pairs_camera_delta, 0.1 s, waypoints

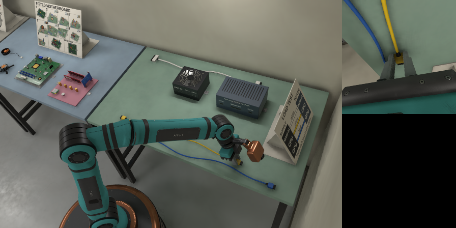R 291 205 1340, 41 68 61, 49 -73 48, 19. Base. Camera 1227, -15 -61 -78

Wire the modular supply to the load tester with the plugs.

position x=-5 y=-40 z=-28 rotation rx=-1.4 ry=-5.1 rz=-6.7 grip=-19 | base forward=+1 left=+0 turn_left=+0.0
